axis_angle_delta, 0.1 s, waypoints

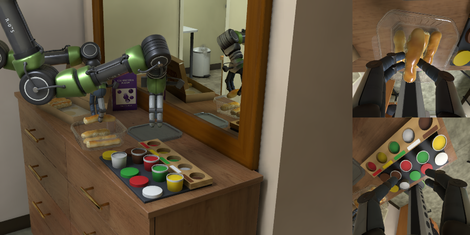R 475 -441 1098, 0 0 -100, -61 -79 0, 58, tips 0 -38 145, 12 37 146, -12 37 146. L 476 -78 998, 0 0 -100, -21 -98 0, 20, tips 0 18 145, 12 -20 147, -12 -19 146. Base. Camera -336 -1530 1588, 60 73 -34, 78 -63 2

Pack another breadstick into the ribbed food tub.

right position: 0.1 0.1 0.0; gripper: 5.7; thumb: 0.0 0.0 0.0; index: 0.0 0.0 0.0; middle: 0.0 0.0 0.0
left position: -0.2 0.7 -6.0; rotation: -0.03 -0.18 0.98 0.5; gripper: 1.7; thumb: 0.0 -0.2 -0.1; index: 0.0 0.2 0.0; middle: 0.0 0.1 0.0
base: 0.0 0.0 0.0
